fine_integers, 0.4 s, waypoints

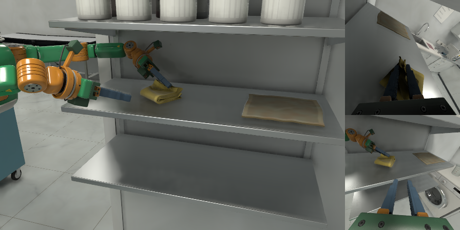R 559 2 1211, 41 82 -40, 90 -44 3, 26. L 588 308 1155, 79 -43 -43, -11 -79 60, 18. Camera 892 -656 1451, -27 89 -37, 96 29 0
55872,163,121135,-18944,-12003,-12622,2589,58842,30782,115487,22245,2468,11555,1817

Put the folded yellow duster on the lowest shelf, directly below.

55886,167,121124,-18944,-12002,-12623,2589,58971,30885,115795,22249,2194,11782,2566
